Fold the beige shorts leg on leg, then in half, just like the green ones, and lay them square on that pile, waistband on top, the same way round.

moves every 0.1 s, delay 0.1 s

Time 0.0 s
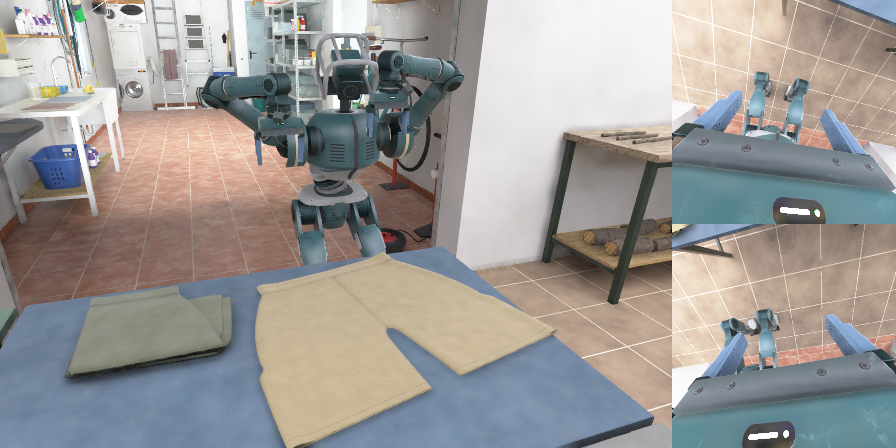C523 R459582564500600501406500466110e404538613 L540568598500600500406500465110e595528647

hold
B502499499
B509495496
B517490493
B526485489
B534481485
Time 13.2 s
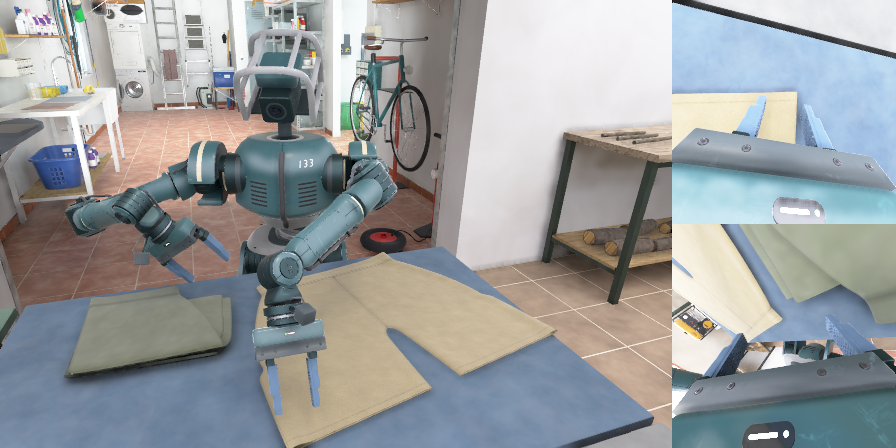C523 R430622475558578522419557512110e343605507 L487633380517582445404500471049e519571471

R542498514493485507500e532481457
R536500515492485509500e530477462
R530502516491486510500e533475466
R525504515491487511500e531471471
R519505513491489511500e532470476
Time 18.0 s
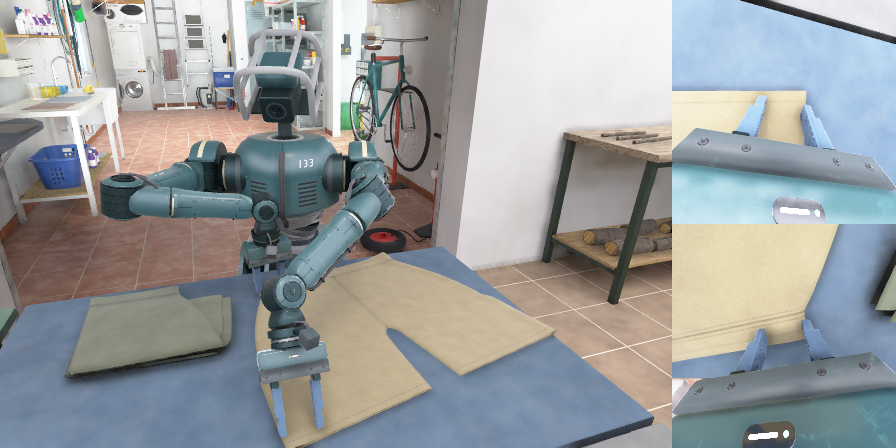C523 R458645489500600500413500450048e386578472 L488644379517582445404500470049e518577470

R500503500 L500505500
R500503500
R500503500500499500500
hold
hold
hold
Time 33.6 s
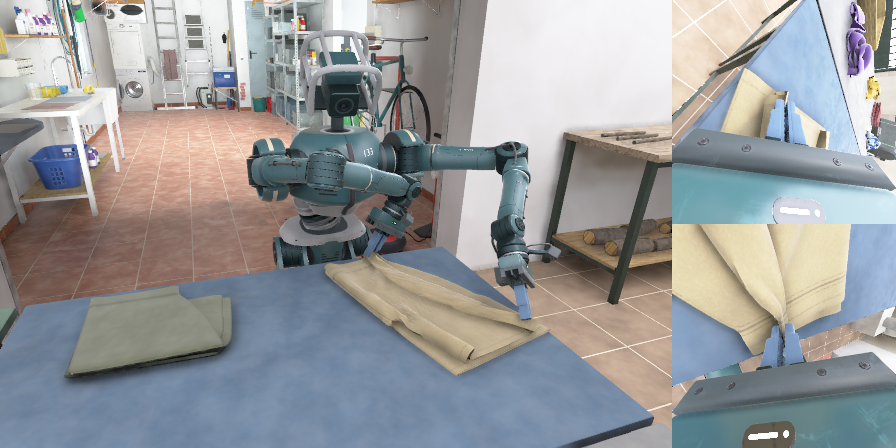C523 R522639525451584477428446456005e495569493 L604639448502563422445436446003e625578557

R500500500
hold
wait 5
R500500500500501500519 L500500500500500500519
R500500500501501499500 L501500500500500499500
L501500500501500498500
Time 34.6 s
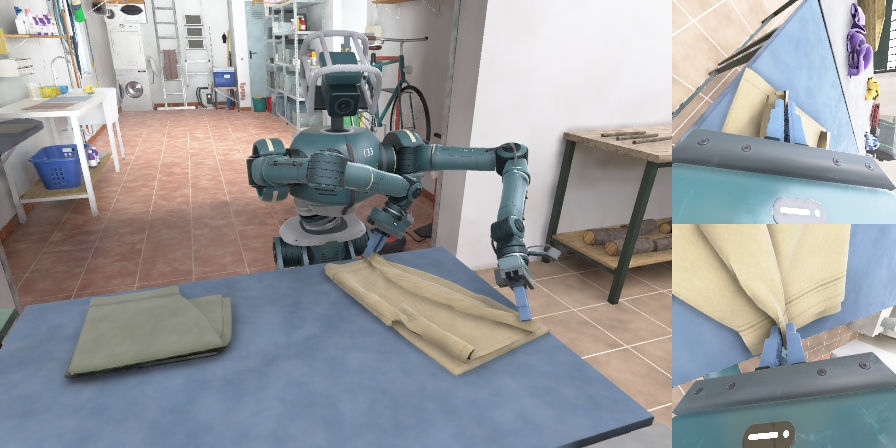C523 R522639525451584476428446457013e495569493 L604639448502563422445436446008e625578557

R501499500501500499500
R501499501501500498500 L501500501502500498500
R501500501501500497500 L502501501502500498500
R502500501502500497500 L502501501502500498500
R502500501502500497500 L502501501503500497500
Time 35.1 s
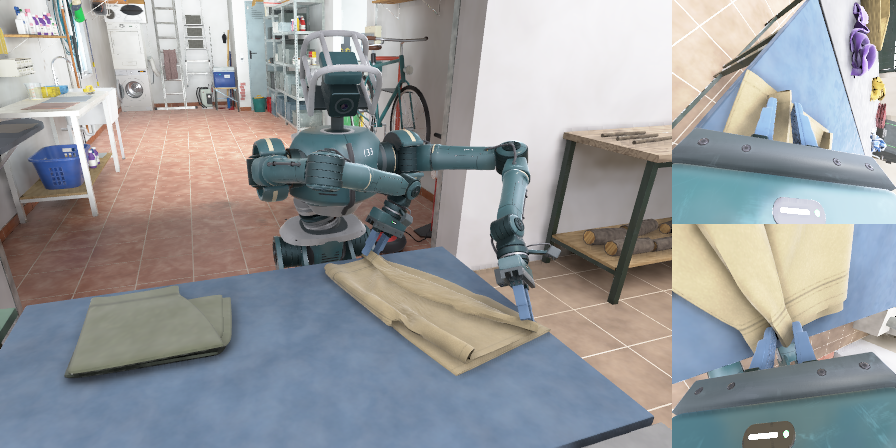C523 R522639526454586478426449456024e493569492 L605639448504565424443439445022e624577556

R502500501502500497500 L502500501503501496500
R503499501502500496500 L503500502503501496500
R504499502503500496500 L504501503504500496500
R504500503503500495500 L504501503505500495500
R505501503504500494500 L505501503506500494500
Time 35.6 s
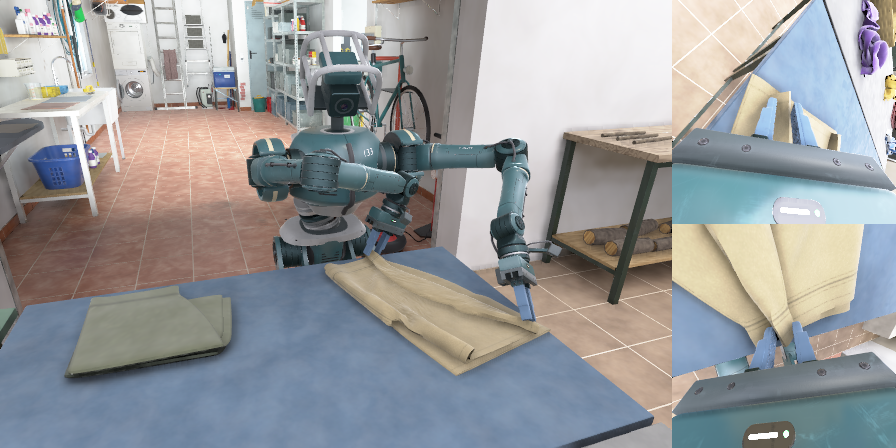C523 R524639526459590482423456454024e491569490 L606639449508569428439446442022e623574555

R506500503504500493500 L506501503507500493500
R507500504505500492500 L506502504507500492500
R507500505505500491500 L507502505507500492500
R508500505505500492500 L508502506508500492500e497499496
R509500505505500492500e492501496 L508501506508499492500e498501496
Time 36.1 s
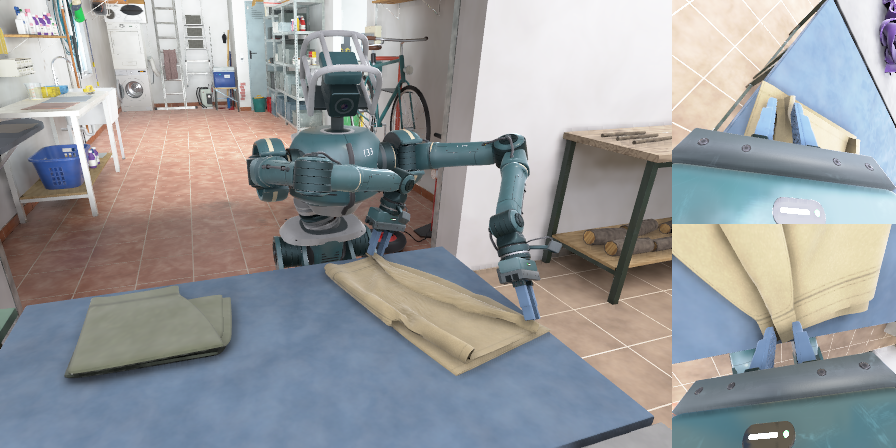C523 R527639528472595490418471451024e487570487 L609640451517576437433462436022e621571552

R508500505505500493500 L508501506506499493500e498499497
R508500504504500493500 L508500506505500494500e498496498
R509500504503501494500 L510501507504500495500e499496500
R510499505503501495500 L510500507504500496500
R510499506503500495500 L510499507503500497500
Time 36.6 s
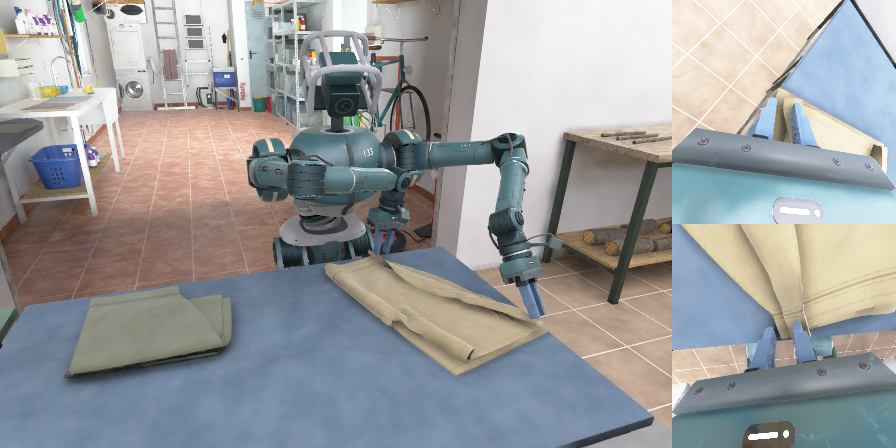C523 R532639531485599497415486449024e483571485 L614640455527580446430478432022e620570551

R509499505503500495500 L510499507503500497500
R507498504502500496500 L508499506503500497500
R504498502502500497500 L506498505502500498500
R502497500501500498500 L503496505502500499500
R501494498501500498500 L502494504502500500500
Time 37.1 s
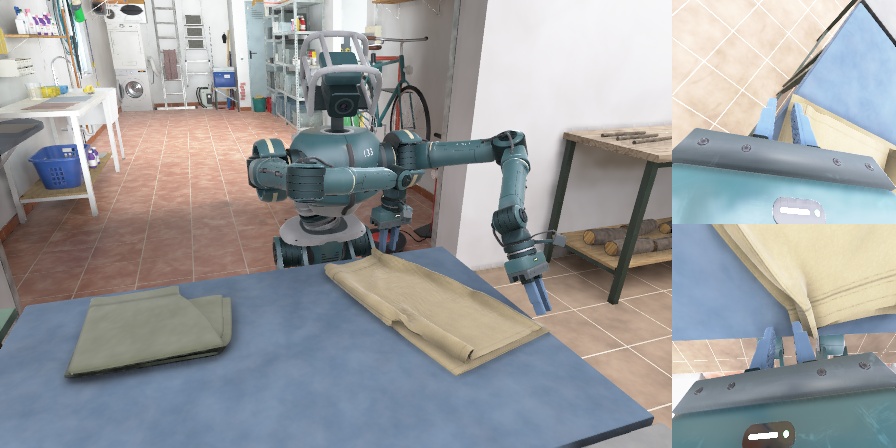C523 R536638533492600502414495449024e483573484 L618639458531581450428485432022e621568553

R501491497500500498500 L501491504502501500500
R501489496500500498500 L500489504502501500500
R501487495500500498500 L500487504502501500500
R502486494500500498500 L500486504502502500500
R502485494 L500485504502502500500
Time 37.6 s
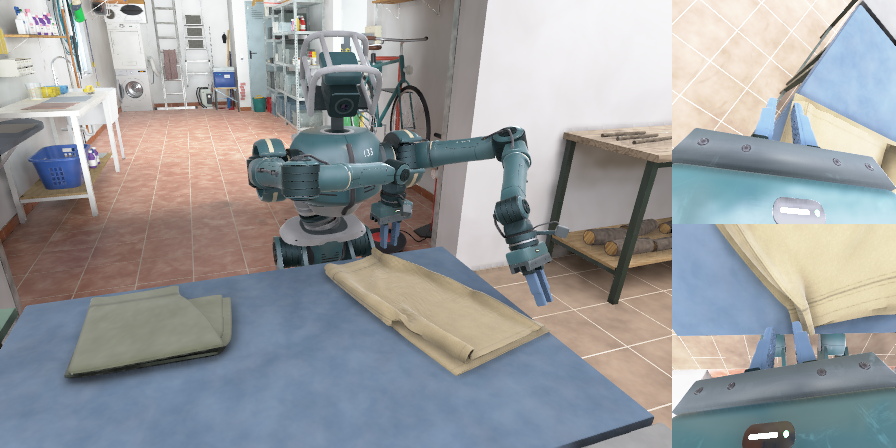C523 R537632531497600503414499449024e479570483 L619634461530583453427488432022e622565556

R502484493499500499500 L500484504503502500500
R502483493 L499484503502502501500
R502484493499500499500 L499484503502502501500
R502485493 L499484503502502501500
R501486493499500499500 L500486503
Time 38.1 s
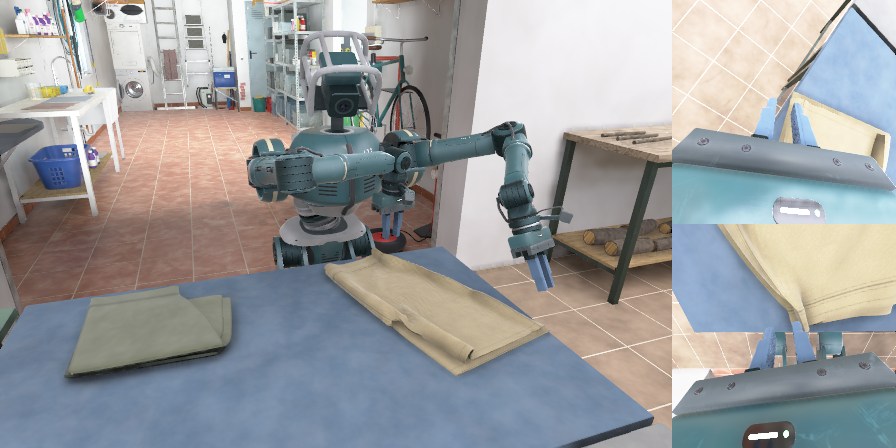C523 R538625528499600502414500449024e477567483 L619626462528585455425490435022e622563558

R501487494 L500487503501501500500
R502488496 L499488503501502500500
R501493497499500500500
L500498500
hold
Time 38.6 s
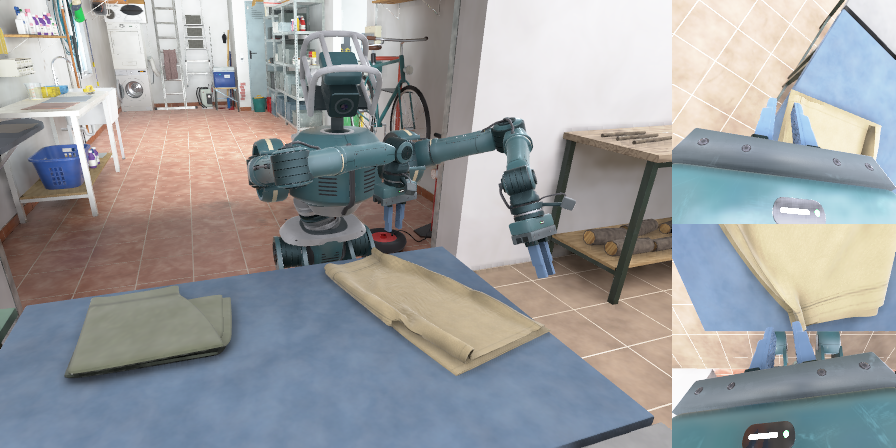C523 R538618525500600501414500449024e476564483 L618620464526586456423491437022e622561560

hold
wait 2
R499500495501503499539 L497501502500498503540
R497500489501506499500 L494500504500495506540
R495500485500508499500 L492500506500494507540
R495500483500509499500 L490500507499493508540
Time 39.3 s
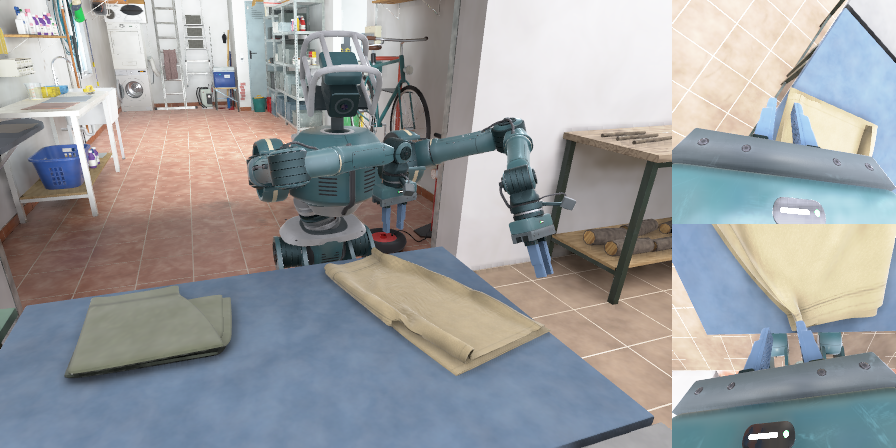C523 R538618523500600501412501453039e474564483 L617620464524587457426487434022e622561560

R495501481501511499500 L489500507499492509540
R495501480502512498500 L488500507500491510540e501498504
R495501478502513498500 L488501508500491511540e502499505
R495501478501513499500 L487501509500490511500e502500505
R495501477501514499500 L486501509500489512500e502500505
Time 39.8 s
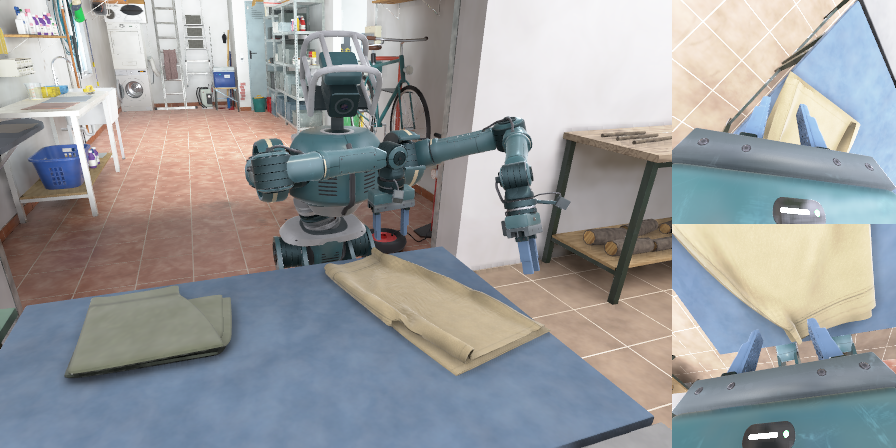C523 R535619513504600503404504472063e465566480 L611620468515590459440475424042e623561563

R495502476502515498500 L485500509501489512500
R495502475502516498500 L485500509501488511500
R496502474502516499500e485501498 L485501509502488511500
R498502474503516499500e486502498 L485502509502487511500
R499502475503517498500e488504498 L484502509503487511500
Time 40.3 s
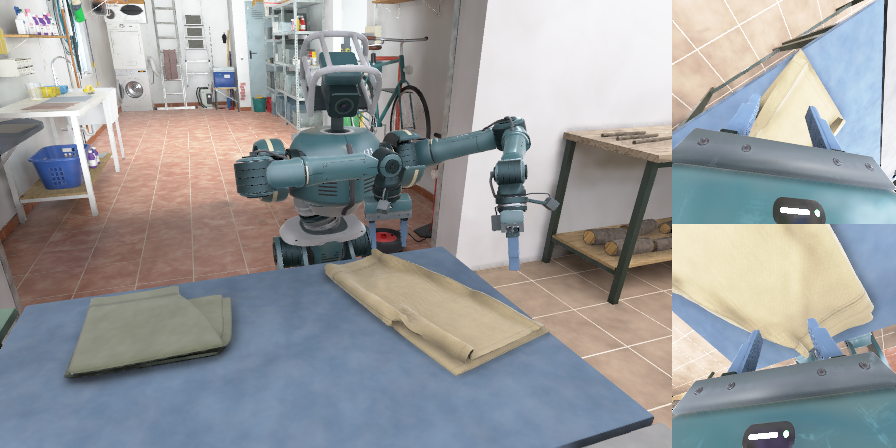C523 R533619498508600505400508503063e455568477 L602620474503593462467465412064e624561565

R499503475503517499500e489505498 L484502509504487511500
R500503475503517499500e492503499 L484501509504487510500
R501504476503517499500 L484502509504487509500
R502504477503518499500 L484503509505487509500
R503506478503518499500 L485505508505487509500
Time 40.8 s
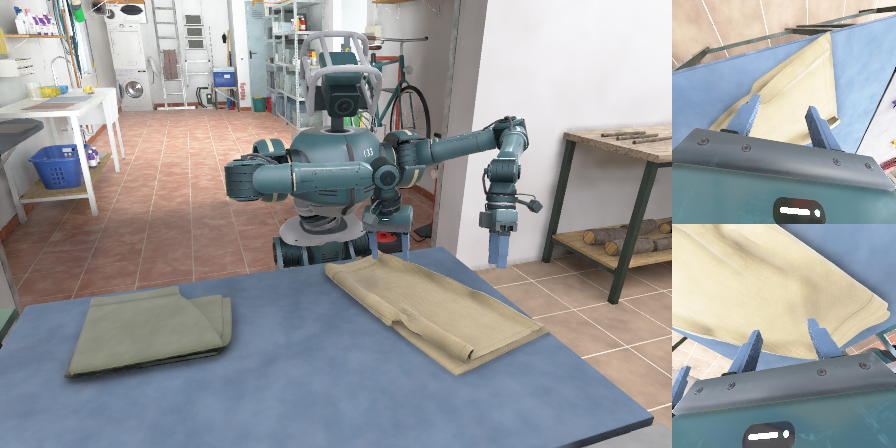C523 R533621486512599507406509532063e451569477 L594621478495594468494467406064e624561565

R503508479503517499500 L485507507506487508500
R503509479504516499500 L485508507506487508500
R503510479504516499500 L486510507506487508500
R503511481504516499500 L487512507506488508500
R503511483504515499500 L488512506506489507500
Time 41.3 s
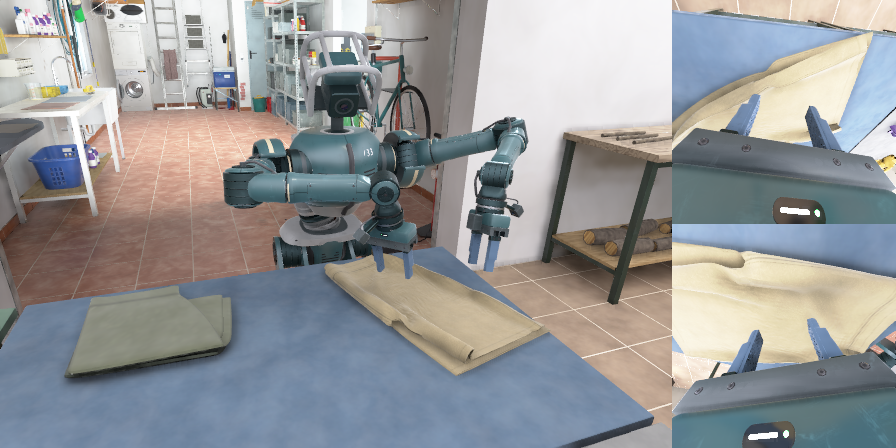C523 R534625475516598510421507561063e450573476 L586625482487596475522478405064e624561563

R503512483504514498500 L488511505506489507500
R504512485504513499500 L489511505506490507500
R504510486504512499500 L490511504506491506500
R504509488504511499500 L491510504505491505500
R503509489503510499500 L492509503505492504500
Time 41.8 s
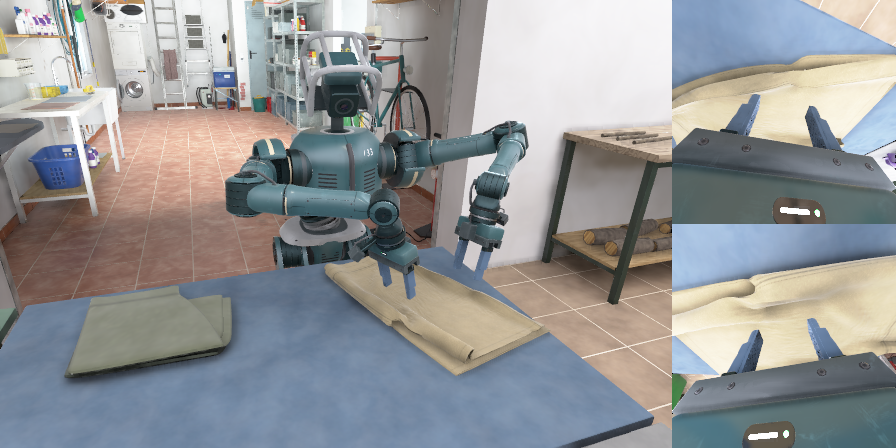C523 R536631466521597513439503579063e451578475 L580631485479596483542493410064e623564560

R503508492502508499500 L494507503504494503500
R502504495501505500500 L497504501502497502500
R500501498 L498501501501499501500
hold
L500500500
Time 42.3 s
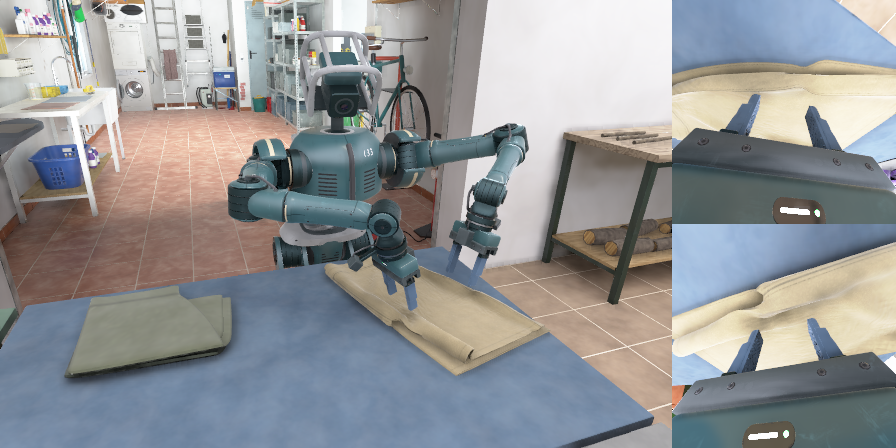C523 R538634463524596514449500586063e452580475 L577634486476596486551501414064e623565559

hold
hold
R500503500 L500503500
R500506500 L499506500e499499498
R500509500501500500500 L499509499e499501497
R500510500 L499510499e499502497
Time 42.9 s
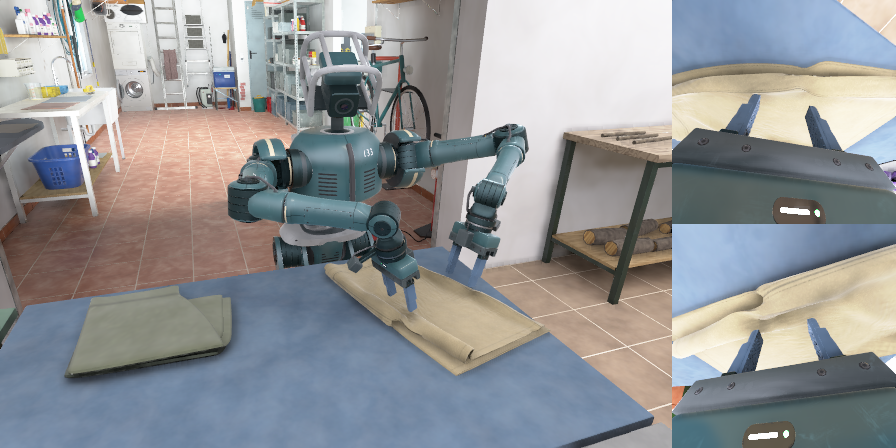C523 R537635463524596513449500586063e452580475 L577635486476596486551501414064e623565558

R500512500 L499512499
R500511500 L499511499
R500510500 L499510500
R500508500 L499508500
hold
